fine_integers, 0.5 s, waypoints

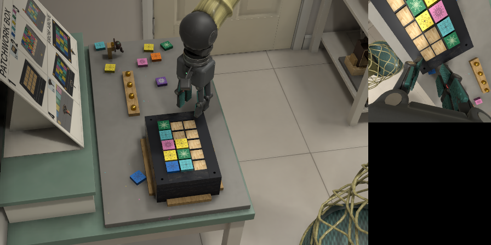R 702 49 943, 1 0 -100, 88 -48 0, 44. Camera 612 1012 1916, 8 -67 -74, -99 -15 3
70243,4871,94277,27010,16011,82,4371

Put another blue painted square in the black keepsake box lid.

70103,-391,93579,23426,20842,62,4371
